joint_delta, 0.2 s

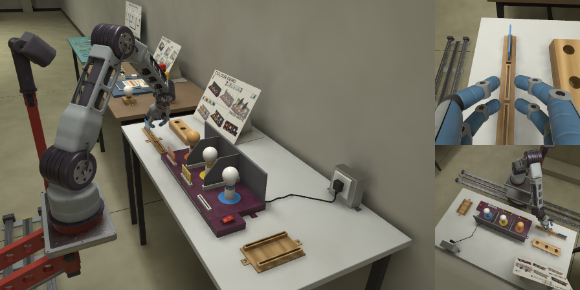R joints -37 32 106 60 36 -16, 721 475 121, -4 61 -79, 100 8 1, 18, tips 18 -17 147, 18 17 147, -18 17 147, -18 -18 147. Torso joints 371. Camera 277 -1055 807, 40 79 -46, 90 -44 2

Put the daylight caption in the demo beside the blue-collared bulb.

R459539451528470528501i500500500m500500500r500500500
